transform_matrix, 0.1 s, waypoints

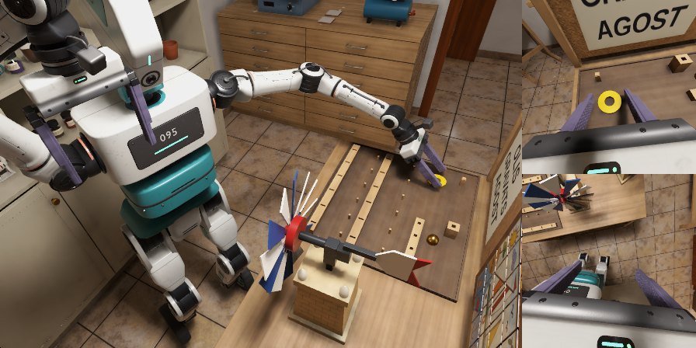R 331 -172 516, 0 0 -100, 0 -100 0, 128. L 587 682 42, 67 23 -71, 32 -95 0, 72. Base. Camera 859 -261 888, -58 44 -69, 66 75 -8
right matrix: 1.000 0.000 0.000 0.331 0.000 -1.000 0.000 -0.172 0.000 0.000 -1.000 0.516; gripper: 0.128
left matrix: 0.671 0.319 0.670 0.587 0.224 -0.948 0.227 0.682 0.707 -0.002 -0.707 0.042; gripper: 0.072
base: 0.000 0.000 0.000

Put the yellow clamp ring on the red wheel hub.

right matrix: 1.000 0.000 0.000 0.330 0.000 -1.000 0.000 -0.172 0.000 0.000 -1.000 0.516
left matrix: 0.671 0.318 0.670 0.585 0.224 -0.948 0.226 0.683 0.707 -0.002 -0.707 0.027
